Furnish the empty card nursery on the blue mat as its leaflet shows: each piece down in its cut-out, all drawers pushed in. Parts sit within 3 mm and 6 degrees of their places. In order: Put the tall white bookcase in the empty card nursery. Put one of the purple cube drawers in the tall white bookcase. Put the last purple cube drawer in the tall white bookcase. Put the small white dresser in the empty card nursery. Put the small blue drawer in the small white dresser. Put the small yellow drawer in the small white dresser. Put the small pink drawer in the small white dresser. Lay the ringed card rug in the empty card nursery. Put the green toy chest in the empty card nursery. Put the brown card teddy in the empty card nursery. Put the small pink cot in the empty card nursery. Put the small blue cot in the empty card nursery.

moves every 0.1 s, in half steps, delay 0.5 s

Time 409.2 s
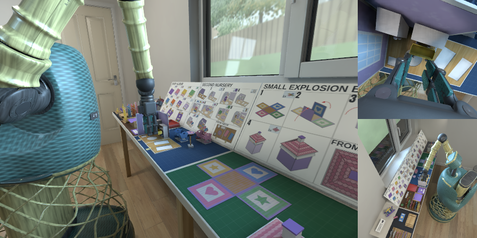C514 R464561448502600502547501412036e458404379

R507500504
R509500505
R509500505
R509500505
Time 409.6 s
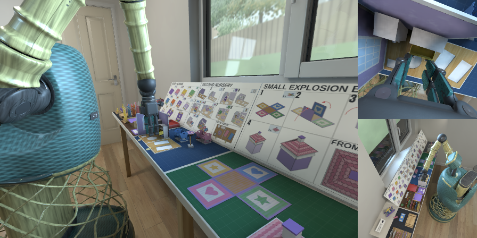C514 R465561448502600502547501412036e459404379

R507500504
R507500504
R509500503
R509500503
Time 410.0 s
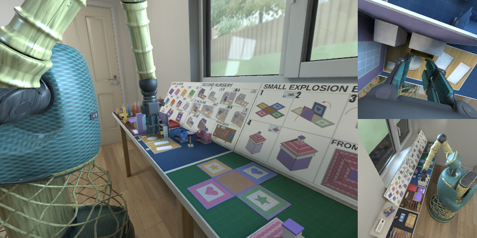C514 R467561449502600502547501412036e460405379

R507500504
hold
hold
hold
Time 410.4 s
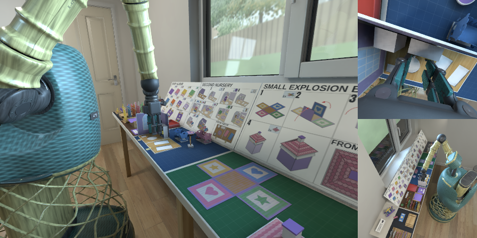C514 R469561450502600502547501412036e461406379

R502500501501500498510
hold
R500500500500500500500
hold
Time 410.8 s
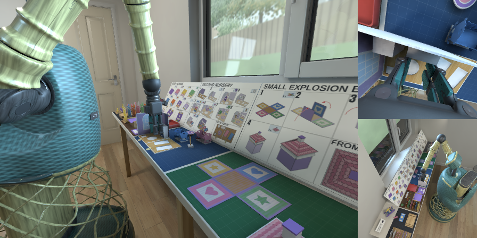C514 R470561451502600502547501412036e461406379

Re504504493
R494498498
R489496494
R486490493
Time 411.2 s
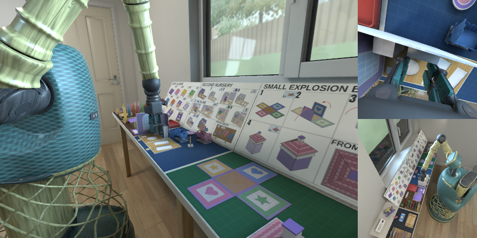C514 R470561451503600502547501412046e461406379

R484486492
R486486493
R491488495
R496492499
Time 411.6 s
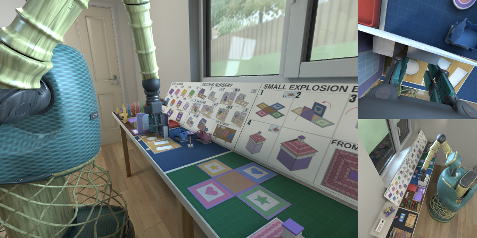C514 R469561451503600502547501412046e460406378

hold
hold
R500482500
R500458500
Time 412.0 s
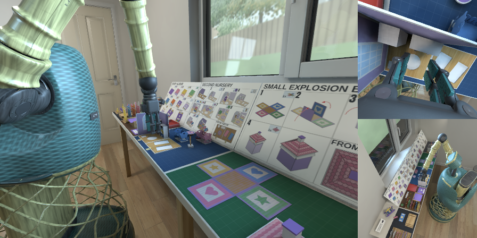C514 R466558449503600502547501412046e458403376

R500434500e486484442
R500420500e482484430
R500410500e475482430
R500408500e472482435
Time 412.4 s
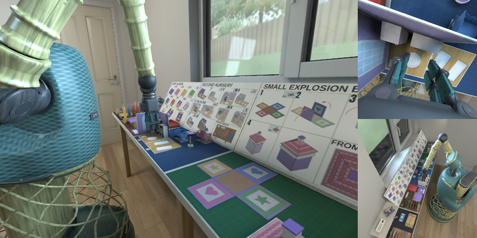C514 R466556449503600502547501412046e457403375

R500426500e478488452
R500452500e485494469
R501478503e494498487
Re499500497
